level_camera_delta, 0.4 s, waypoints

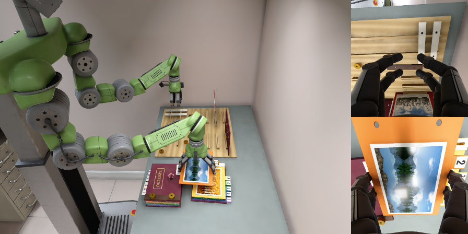R 37 833 775, 0 100 0, 99 0 -14, 126, tips 18 -76 145, 18 76 145, -18 77 145, -18 -76 145. L -49 774 1242, 0 100 -2, 15 2 99, 27, tips 19 22 146, 18 -21 146, -18 -21 147, -18 22 147. Base. Camera 904, -4 57 82, 100 7 0

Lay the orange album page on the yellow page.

R500502501500500500496t500515505i500479506m500480506r500523507 L490553543502494500501t500500500i500500500m500500500r500500500 B500500500
